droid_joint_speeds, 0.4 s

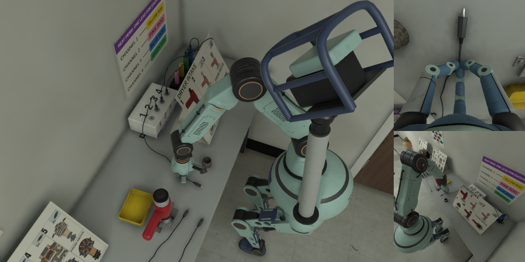R joints -27 26 114 -9 30 -23, 371 205 15, 1 0 -100, 53 85 1, 0, tips 0 -9 147, 7 4 147, -4 5 146. Torso joints 200. Base. Camera 53 814 1276, 23 -54 -81, -92 -39 0

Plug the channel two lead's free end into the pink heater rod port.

[0.00, 0.00, 0.00, 0.00, 0.00, 0.00, 0.76, 0.000, -0.038, 0.005, 0.039, 0.022, 0.008, -0.034, 0.019, 0.008, 0.000, 0.000, 0.000, 0.000]
